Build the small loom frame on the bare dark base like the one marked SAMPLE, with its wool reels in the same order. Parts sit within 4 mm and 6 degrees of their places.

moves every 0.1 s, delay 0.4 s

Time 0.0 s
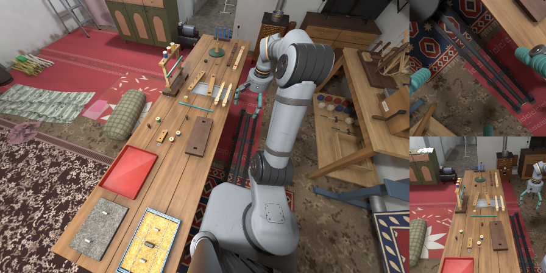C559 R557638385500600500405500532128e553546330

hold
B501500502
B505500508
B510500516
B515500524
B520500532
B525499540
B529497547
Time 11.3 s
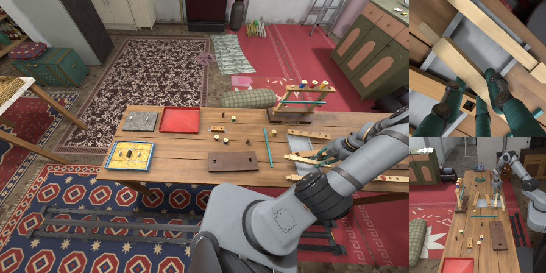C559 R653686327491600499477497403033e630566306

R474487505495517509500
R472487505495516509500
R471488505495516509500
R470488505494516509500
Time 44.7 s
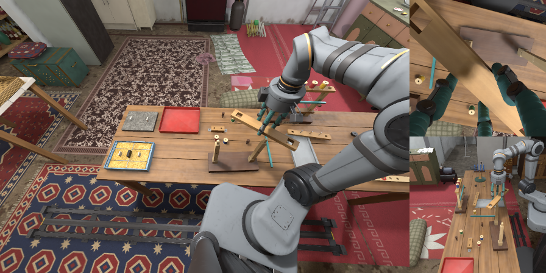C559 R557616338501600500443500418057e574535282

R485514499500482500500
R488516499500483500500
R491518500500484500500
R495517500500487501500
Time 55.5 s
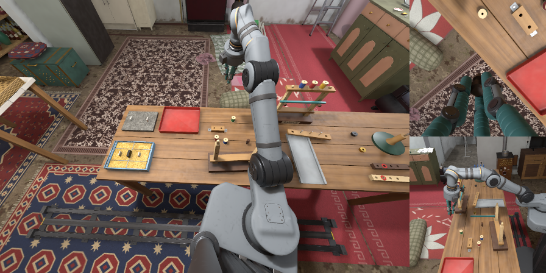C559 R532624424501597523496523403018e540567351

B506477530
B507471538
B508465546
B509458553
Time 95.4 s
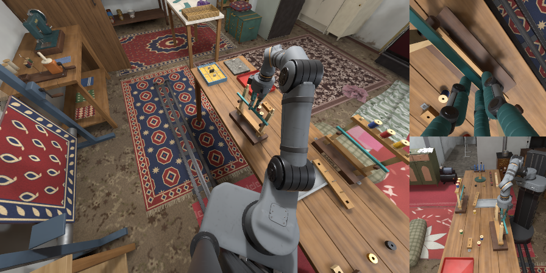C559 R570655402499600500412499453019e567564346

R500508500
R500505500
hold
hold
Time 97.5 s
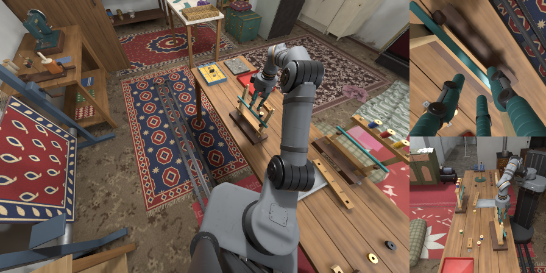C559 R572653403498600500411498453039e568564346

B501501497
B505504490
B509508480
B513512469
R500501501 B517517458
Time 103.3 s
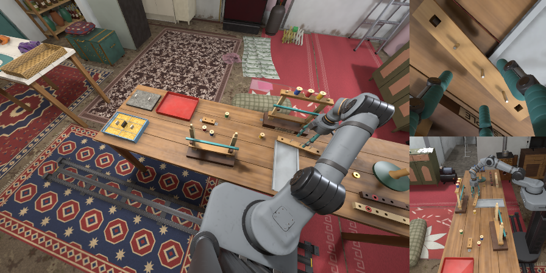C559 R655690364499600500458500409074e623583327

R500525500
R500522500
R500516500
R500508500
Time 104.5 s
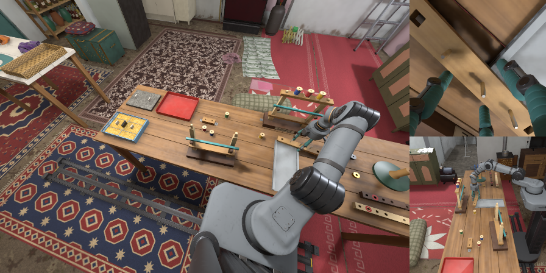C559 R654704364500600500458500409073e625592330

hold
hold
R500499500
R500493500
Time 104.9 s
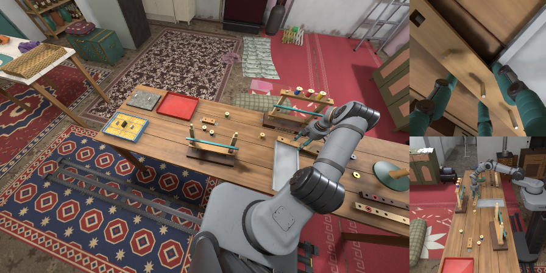C559 R654704364500600500458500409058e625592330

R500486500
R500480500
R500477500
R500481499
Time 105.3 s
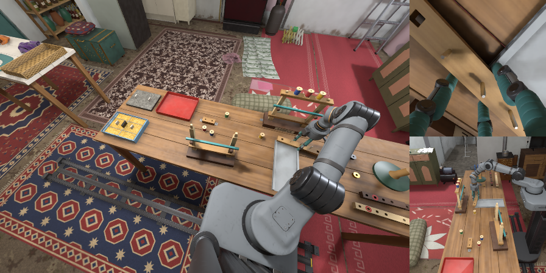C559 R654704364500600500458500409057e624592330

R500486499
R500493500
hold
hold
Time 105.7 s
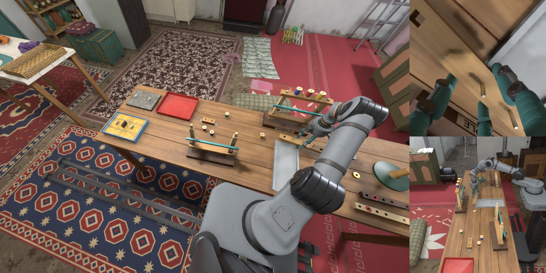C559 R654695364500600500458500409057e624586328

hold
R494490501
R487480502
R478469503
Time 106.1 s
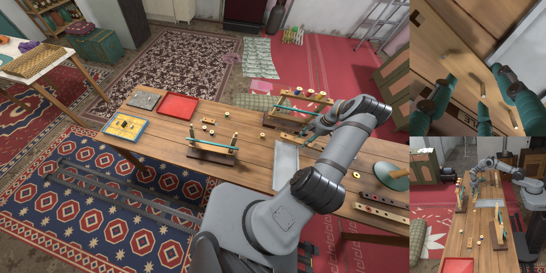C559 R654693364500600500458500409057e623584328

R472464503499499500500
R468460503499498500500
R465460502
R462462501499499501500
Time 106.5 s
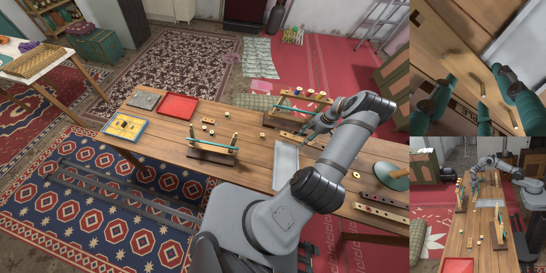C559 R651687364500600500458500409057e621580328

R461463501499499501500
R459465500499498501500
R458467499
R457469498500499501500
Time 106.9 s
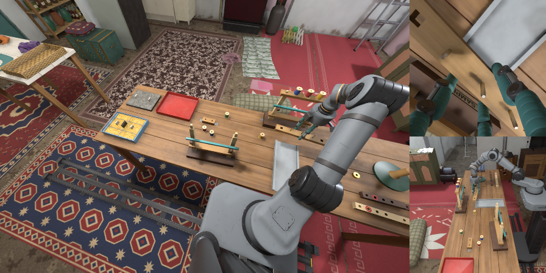C559 R637670366501600500460500408057e611565325

R455471497500499501500
R453472496499498501500
R453474496
R453476496499498500500
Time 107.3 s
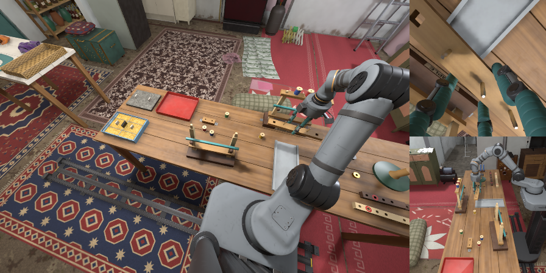C559 R620656366501600500461500408057e598553321

R452478495
R451480494500499501500
R451481494499499501500
R450483494499498501500e481494489
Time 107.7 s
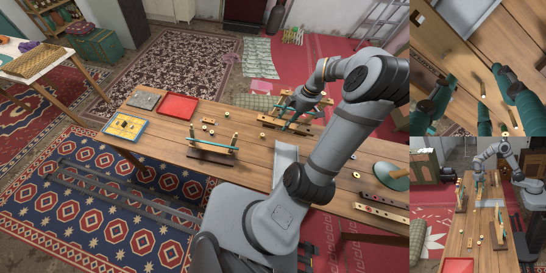C559 R600644364500600500464500407057e586544314

R449484494
R449486492500498501500
R449488492
R449490492499498500500
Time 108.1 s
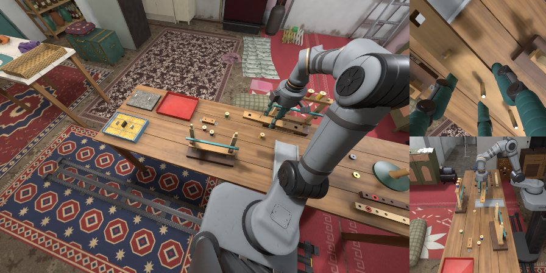C559 R578635362500600500465500406057e574539308

R449491492499498500500
R448492492500498501500
R449494492500498501500
R448496491500498501500
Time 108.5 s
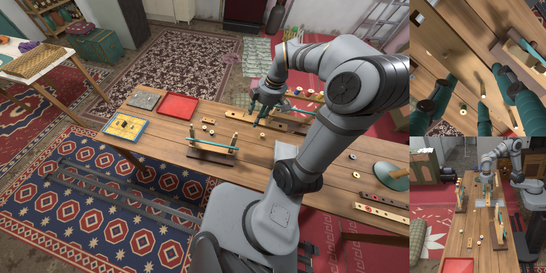C559 R556629359500600500468500405057e566537304

R448499492500497501500
R449503493500497501500
R454506495499497501500
R465510498500497501500
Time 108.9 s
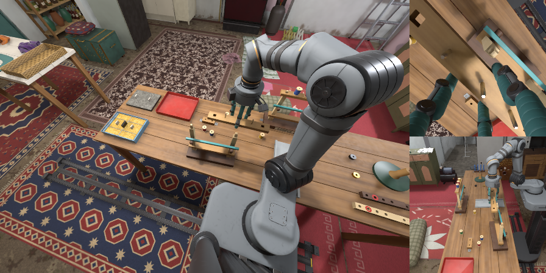C559 R534627355501600500470500404057e557537303

R478513501500497501500
R490509501
hold
hold
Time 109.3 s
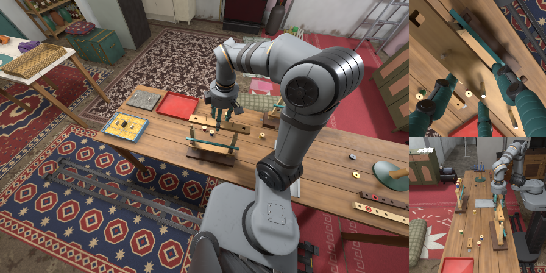C559 R513628353500600499475499403057e546537306

hold
R501504499
R502509499500500499500
R502510500
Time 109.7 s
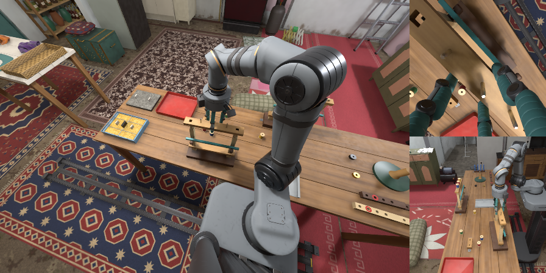C559 R509632353500600499477499403057e542538308

R501510500
R500511500
R500512500
R500512499
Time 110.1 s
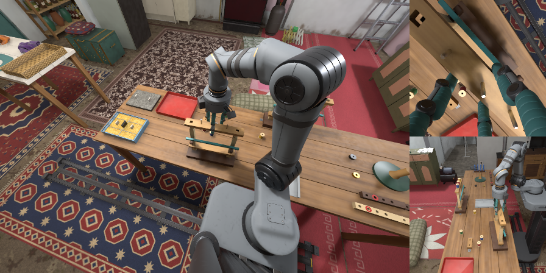C559 R509634353500600499477500403057e542538309

R500512500
R500507500
hold
hold
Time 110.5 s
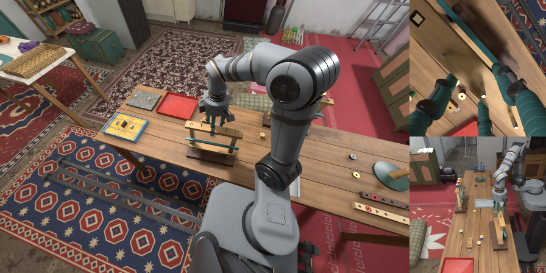C559 R509639353500600499477499403057e541539310

hold
hold
R501500500500500500522
hold
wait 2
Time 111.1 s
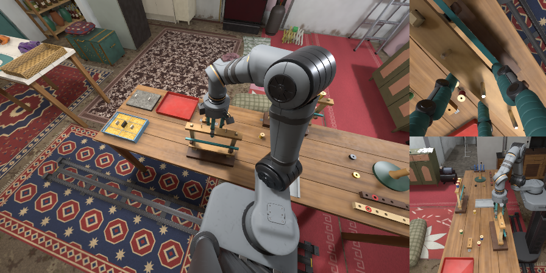C559 R509642353500600499477500403057e540540311

hold
hold
R500496500
R500486500
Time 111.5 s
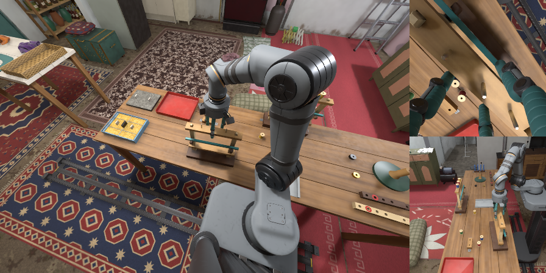C559 R510642353500600499477500403073e540540311

R499475501500499500469
R499466501500497500500
R500463505500494500500
R501468514500488500500
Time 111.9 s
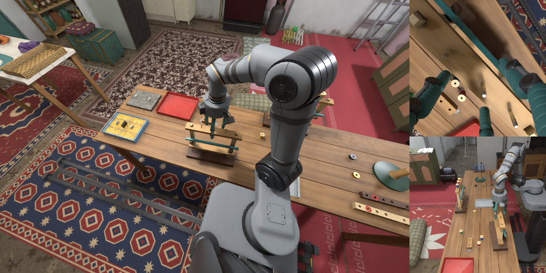C559 R510640353500600499477499403079e540540311

R501481524499483499500
R500498533499481499500
R500514538500482500500
R501529538501483500500
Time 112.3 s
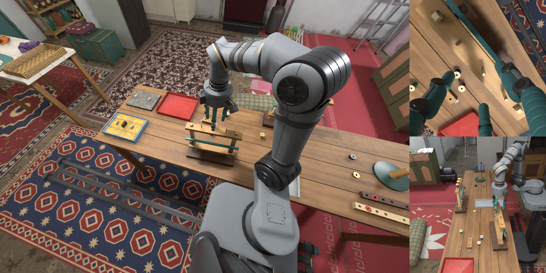C559 R510626355500600500483500401063e543538308

R502539535501485500500
R501545529501488500500
R501547524501490500500
R500549520501490501500
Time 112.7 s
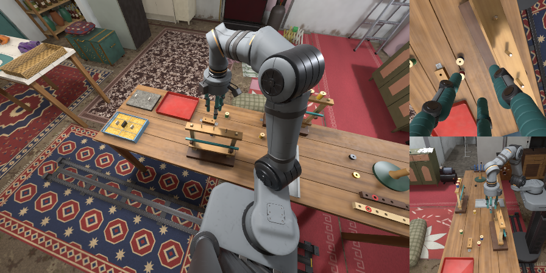C559 R510626369500600499510499401048e539542317

R500551517501491501500
R501553514501492501500
R500553511501492500500
R500553508501493500500
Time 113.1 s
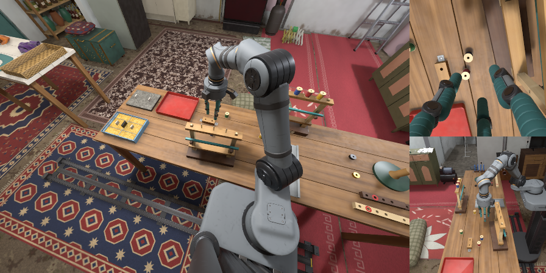C559 R510645380501600499528498404048e535550330

R499551505501494501500
R500549503501495501500
R501543502501496500500
R500533501
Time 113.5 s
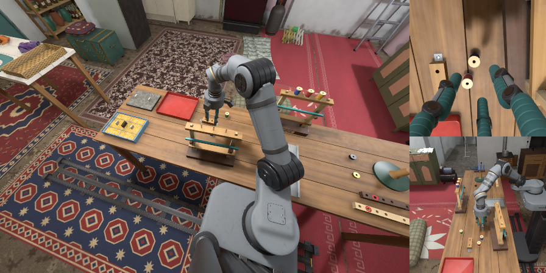C559 R511668386501600498539498408048e532561341

R499521501501499501500
R500509500
hold
hold
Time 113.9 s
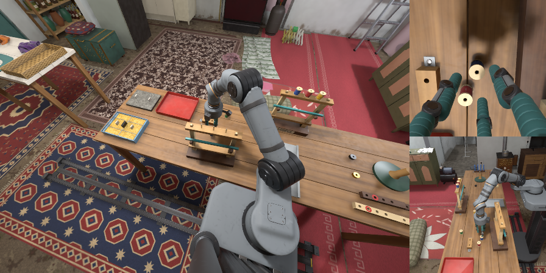C559 R511688387501600499546498411048e529573348

hold
R500510500
R500519500
R500525500
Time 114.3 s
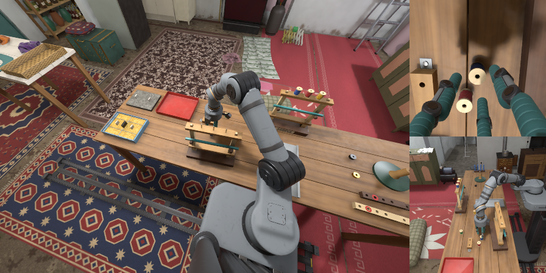C559 R511691387500600499546500411048e529576349

R500525501
R501521500
R501515500
R500507500
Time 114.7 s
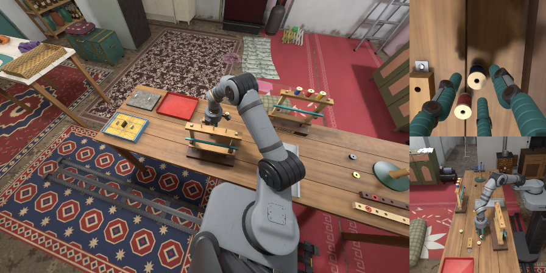C559 R511697387500600499546499411048e528579350

hold
R500500500
R500500500500500500471
hold
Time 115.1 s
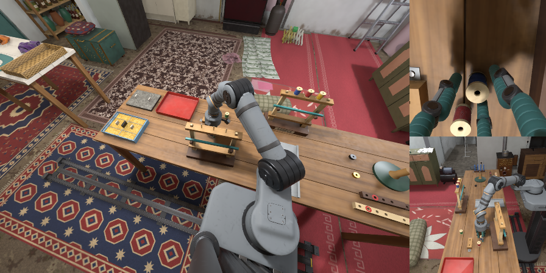C559 R511705387500600499546499411048e527586353

hold
hold
hold
hold
hold
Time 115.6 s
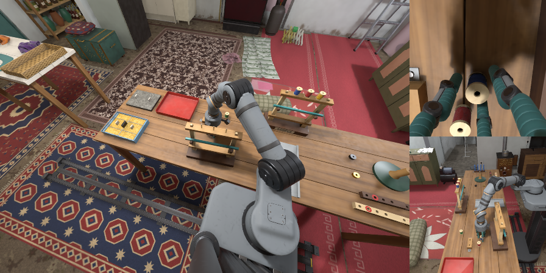C559 R511705387500600499546500411044e527586353

hold
R500499500
R500493500
R500486500
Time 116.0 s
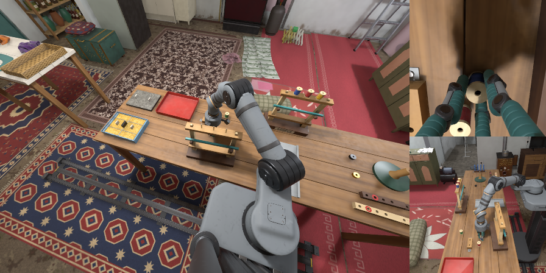C559 R511705387500600499546500411027e527586353

R500481500
R500479500
R500482500
R500487500
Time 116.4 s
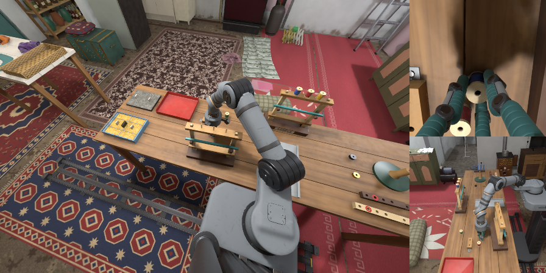C559 R511704387500600500546500411027e527585352

R500493499
hold
R500500500
hold
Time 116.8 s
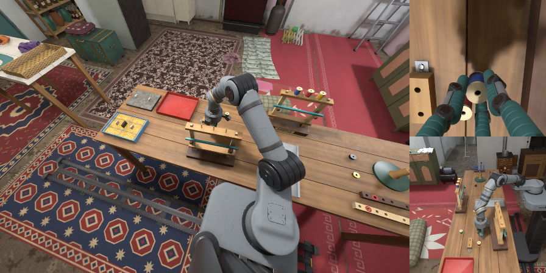C559 R511695387500600500546500411027e528579350

R500498500
R500489500
R500477499
R499464498
R498455497
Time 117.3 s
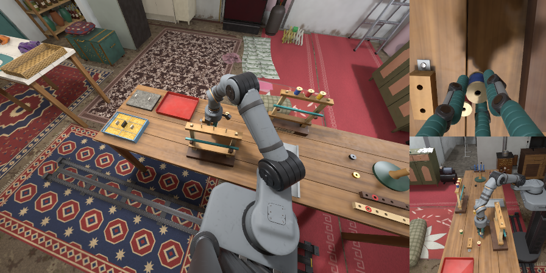C559 R511694387500600499546500411027e529578350

R498450495
R497449494
R496449492
R495448489
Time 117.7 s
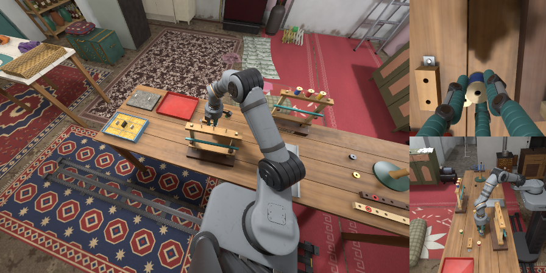C559 R511684387500600500546500411027e530571347

R493449486
R492451484
R490453480499500499500
R488454476
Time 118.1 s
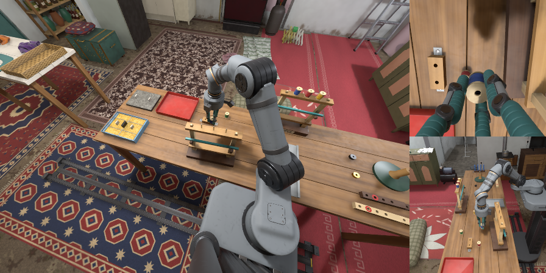C559 R509662384499600500546500411027e532559338

R486458472
R484463468
R482471464
R481480463
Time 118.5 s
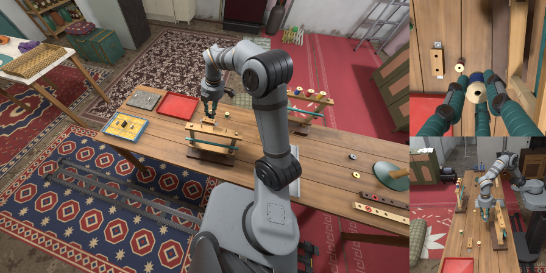C559 R506641377500600500546500411027e533549328

R484493469
R489504478
R494507489
R498503497
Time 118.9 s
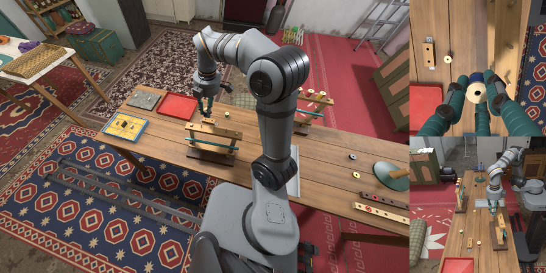C559 R499625364500600500546500411027e533542317

hold
hold
R501505500
R501510500
